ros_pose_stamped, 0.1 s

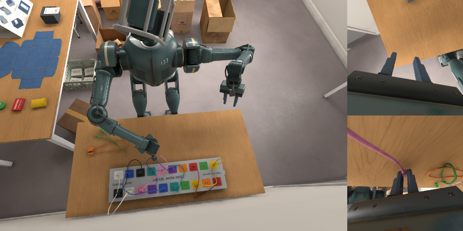R 420 -106 31, -42 -36 -83, 64 -77 1, 11. L 315 397 256, 34 12 -93, -52 -80 -30, 42. Base. Camera 710 19 1045, -40 8 -91, 10 99 4
right_pose: {position: {x: 0.4202, y: -0.1061, z: 0.0315}, orientation: {x: 0.901, y: 0.325, z: -0.270, w: 0.101}}
right_gripper: {position: 0.0108}
left_pose: {position: {x: 0.3154, y: 0.3972, z: 0.2561}, orientation: {x: -0.937, y: 0.297, z: -0.148, w: 0.112}}
left_gripper: {position: 0.0416}
base: {forward: 0.0000, left: 0.0000, turn_left: 0.000}

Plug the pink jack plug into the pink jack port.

right_pose: {position: {x: 0.4263, y: -0.1020, z: 0.0537}, orientation: {x: 0.917, y: 0.331, z: -0.207, w: 0.077}}
right_gripper: {position: 0.0000}
left_pose: {position: {x: 0.3152, y: 0.3974, z: 0.2561}, orientation: {x: -0.937, y: 0.297, z: -0.148, w: 0.112}}
base: {forward: -0.0001, left: 0.0001, turn_left: 0.000}
